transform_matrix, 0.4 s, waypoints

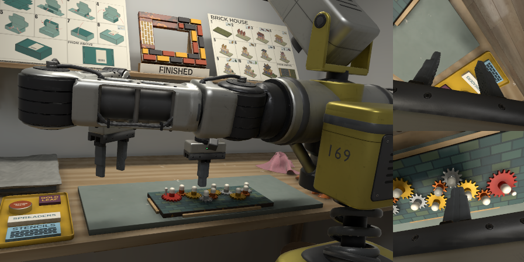R 371 98 83, -1 -1 -100, 4 100 -1, 0. L 339 369 150, 0 0 -100, -58 81 0, 60. Base. Camera -444 549 404, 87 -45 -18, -44 -89 9
right matrix: -0.999 0.038 -0.005 0.371 0.038 0.999 -0.006 0.098 0.005 -0.006 -1.000 0.083; gripper: 0.000
left matrix: -0.812 -0.584 0.001 0.339 -0.584 0.812 0.005 0.369 -0.004 0.003 -1.000 0.150; gripper: 0.060
base: 0.000 0.000 0.000

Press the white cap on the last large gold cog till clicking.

right matrix: -0.999 0.041 -0.007 0.390 0.041 0.999 -0.006 0.111 0.006 -0.007 -1.000 0.061
left matrix: -0.812 -0.584 0.001 0.339 -0.584 0.812 0.005 0.369 -0.004 0.003 -1.000 0.149
